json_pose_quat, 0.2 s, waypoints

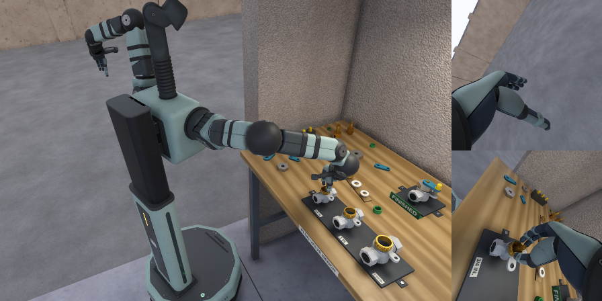R 302 -531 89, 0 1 -100, 74 67 0, 22, tips 12 22 104, 20 57 105, 5 57 105, -9 34 55. L 74 628 304, 0 3 -100, -31 -95 -3, 81, tips 13 10 103, 18 -89 104, 3 -89 105, -11 -90 102. Base. Camera -441 -881 810, 52 62 -58, 73 -68 -7
{"right": {"position": [0.302, -0.531, 0.089], "rotation": [0.001, -0.407, -0.913, -0.003], "gripper": 0.022, "thumb": [0.012, 0.022, 0.104], "index": [0.020, 0.057, 0.105], "middle": [0.005, 0.057, 0.105], "ring": [-0.009, 0.034, 0.055]}, "left": {"position": [0.074, 0.628, 0.304], "rotation": [0.013, -0.987, 0.157, 0.001], "gripper": 0.081, "thumb": [0.013, 0.010, 0.103], "index": [0.018, -0.089, 0.104], "middle": [0.003, -0.089, 0.105], "ring": [-0.011, -0.090, 0.102]}, "base": [0.000, 0.000, 0.000]}

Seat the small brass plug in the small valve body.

{"right": {"position": [0.302, -0.532, 0.090], "index": [0.020, 0.056, 0.105]}}
